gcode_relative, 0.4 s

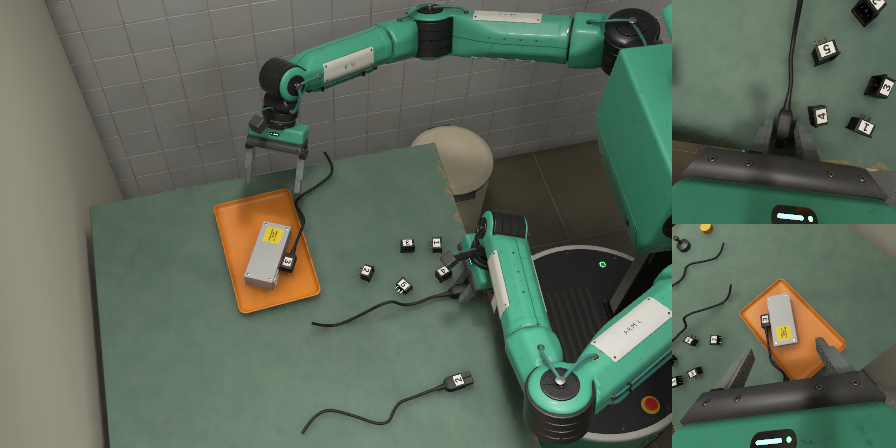R 806 -120 158, 20 52 -83, 92 -39 -3, 91. L 456 102 24, 25 3 -97, 8 -100 -1, 32. Camera 800 859 1577, -6 -52 -85, -99 14 -1

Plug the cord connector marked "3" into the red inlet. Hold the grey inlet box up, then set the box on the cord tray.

T2 G91 G1 X0.1 Y-0.3 Z-0.1 A0.0 B0.0 C0.0 S0.0
